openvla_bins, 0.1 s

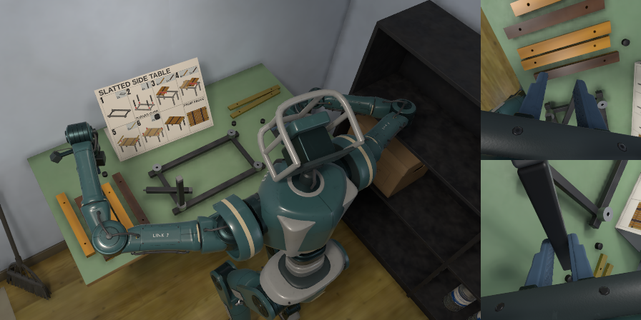R 144 -120 1678, -63 50 59, -77 -50 -39, 19. L -451 52 1334, -6 59 81, -7 -81 58, 33. Base. Camera 1416, 7 -58 -81

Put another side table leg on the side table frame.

119 134 114 92 132 142 0 128 128 128 128 128 128 77 128 128 128
